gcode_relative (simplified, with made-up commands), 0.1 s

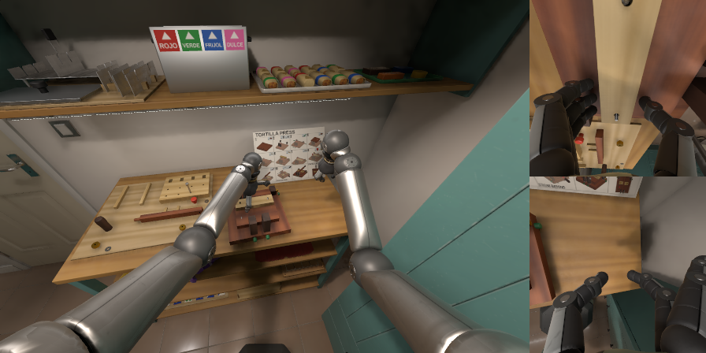R 698 -269 230, 33 -21 -92, 17 -94 28, 27, tips 0 -23 145, 23 101 130, 0 22 147, -23 101 131. L 683 87 88, -3 17 -98, -98 -20 -1, 62, tips 0 41 145, 23 -42 146, 0 -38 147, -23 -39 147. Base. Head 0 41. Camera 141 -1 726, 75 0 -66, 0 -100 0

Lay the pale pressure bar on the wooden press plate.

T1 G91 G1 X0.0 Y0.0 Z0.0 A0.0 B0.0 C0.0 S27.2
T2 G91 G1 X0.2 Y0.2 Z1.8 A0.0 B0.0 C0.0 S62.5
